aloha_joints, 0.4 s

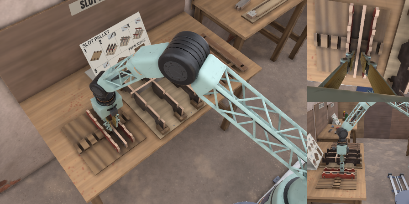R joints -21 58 82 0 40 22, 880 331 888, 0 0 -100, -1 -100 0, 24. Torso joints 221. Base. Camera 185 649 2171, 43 -37 -83, -64 -76 1
[-0.372, 1.009, 1.432, -0.004, 0.699, 0.383, 0.14, 0.221, 0.000, 0.000, 0.000]

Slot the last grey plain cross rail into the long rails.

[-0.371, 1.039, 1.429, -0.001, 0.670, 0.382, 0.14, 0.221, 0.000, 0.000, 0.000]
